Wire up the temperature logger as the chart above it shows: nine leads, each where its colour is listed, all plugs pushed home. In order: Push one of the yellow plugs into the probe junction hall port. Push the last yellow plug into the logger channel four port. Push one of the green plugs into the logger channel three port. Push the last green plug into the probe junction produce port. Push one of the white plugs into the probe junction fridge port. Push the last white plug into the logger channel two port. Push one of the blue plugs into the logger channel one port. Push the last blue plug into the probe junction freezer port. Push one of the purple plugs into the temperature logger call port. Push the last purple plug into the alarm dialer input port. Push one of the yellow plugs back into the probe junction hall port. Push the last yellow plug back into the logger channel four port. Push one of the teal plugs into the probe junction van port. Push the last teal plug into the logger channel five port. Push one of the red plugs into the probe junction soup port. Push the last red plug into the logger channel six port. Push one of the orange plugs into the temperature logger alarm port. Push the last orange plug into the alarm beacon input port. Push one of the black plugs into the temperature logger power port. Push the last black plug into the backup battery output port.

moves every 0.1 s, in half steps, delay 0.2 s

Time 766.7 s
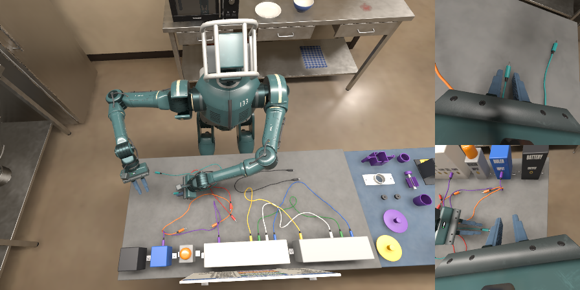C564 R411748314522577440406500465022e374713418 L442786323436577495492500600022e545718342

L496508500
hold
L498504500
L498504500500502500479
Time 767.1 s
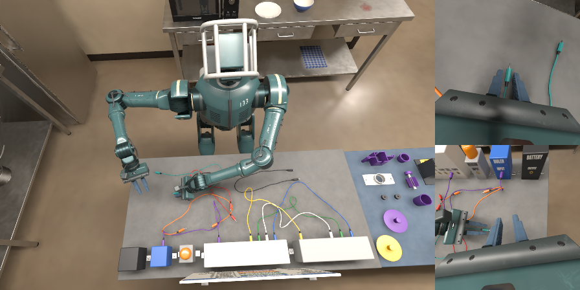C564 R411748314522577440406500465022e374713418 L440789323436577495492500600021e544720343

hold
hold
hold
hold
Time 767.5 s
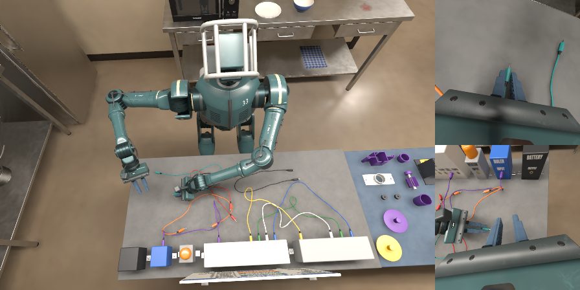C564 R411748314522577440406500465022e374713418 L440789322436576495493501600011e544720343

hold
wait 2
L514480499502490500500
L534458496502480500500
L571446486500474500500
